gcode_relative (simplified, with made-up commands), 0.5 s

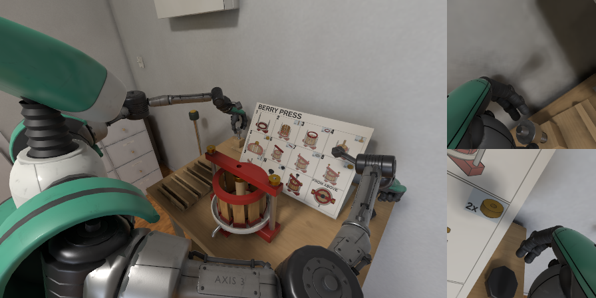R 708 -387 72, 0 0 -100, 98 -19 0, 60, tips 15 9 124, 24 84 125, 7 84 126, -10 41 66, -22 39 59. L 732 211 105, 0 0 -100, -100 -9 0, 38, tips 15 -21 124, 23 -74 125, 6 -74 125, -10 -41 66, -22 -39 60. Base. Camera 129 -460 580, 50 68 -54, 76 -64 -10

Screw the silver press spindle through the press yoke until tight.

T1 G91 G1 X0.0 Y0.0 Z0.0 A0.0 B0.0 C0.0 S60.5
T2 G91 G1 X-0.6 Y-0.3 Z-3.9 A0.0 B0.0 C0.0 S23.8
T2 M100 (thumb) 0.2 -4.7 0.1
T2 M100 (index) 0.0 5.7 0.0
T2 M100 (middle) 0.0 5.7 0.0
